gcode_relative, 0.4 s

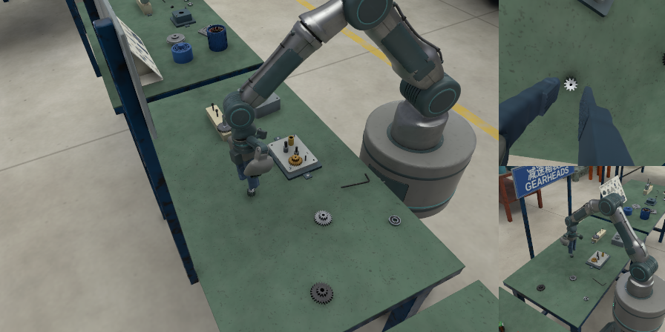R 541 -233 885, 2 15 -99, 18 97 15, 34. Base. Camera 1029 326 1717, -46 -53 -72, -71 70 -6

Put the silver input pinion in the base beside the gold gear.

G91 G1 X0.0 Y-0.6 Z-14.1 A0.5 B0.0 C0.5 S31.0
